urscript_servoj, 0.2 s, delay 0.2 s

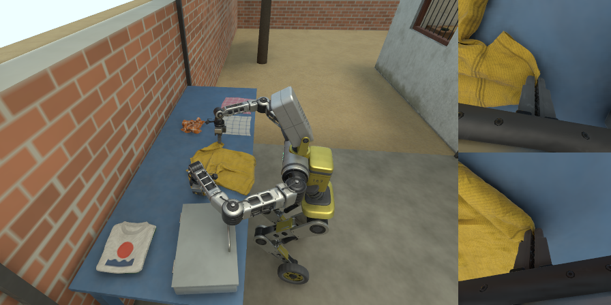R joints 106 42 -109 74 -70 83 21, 533 -263 39, -2 11 -99, 12 -99 -11, 3. L joints 91 40 -87 84 94 -88 -129, 514 188 29, 2 -12 -99, -12 99 -12, 3. Torso joints 238. Base. Camera 159 952 1013, 19 -74 -65, -97 -24 -1
servoj([1.8425, 0.7408, -1.9090, 1.2933, -1.2303, 1.4413, 0.3720]) # right
rq_move(248) # right
servoj([1.5847, 0.7012, -1.5117, 1.4741, 1.6468, -1.5428, -2.2499]) # left
rq_move(248) # left
set_torso([0.238])
set_base([0.000, 0.000, 0.0000])

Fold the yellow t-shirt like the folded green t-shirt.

servoj([1.8153, 0.7740, -1.9004, 1.2386, -1.2210, 1.4421, 0.2875]) # right
rq_move(254) # right
servoj([1.5793, 0.6900, -1.5049, 1.4348, 1.6542, -1.5404, -2.2778]) # left
rq_move(255) # left
